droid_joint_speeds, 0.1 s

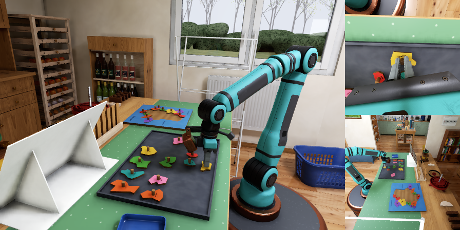R joints -42 -18 132 0 66 31, 341 251 31, 0 0 -100, -18 98 0, 10. Camera 349 1089 527, 16 -93 -33, -98 -18 4

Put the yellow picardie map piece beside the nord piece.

[0.02, -0.04, -0.05, 0.00, 0.09, -0.02, 1.00]
